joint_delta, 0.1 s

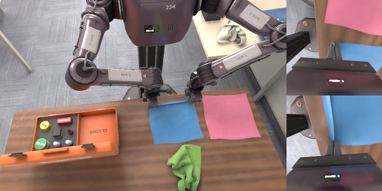R joints 83 19 -119 115 -64 -19 94, 298 -52 13, 0 0 -100, 100 0 0, 3. L joints 85 44 -124 125 -60 -24 75, 295 165 14, 0 0 -100, 100 -1 0, 3. Torso joints 763. Base. Camera 770 -135 939, -50 5 -86, 12 99 -2

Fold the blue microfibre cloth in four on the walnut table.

R499500499498501500497503 L500501500499501502498503 B500500500
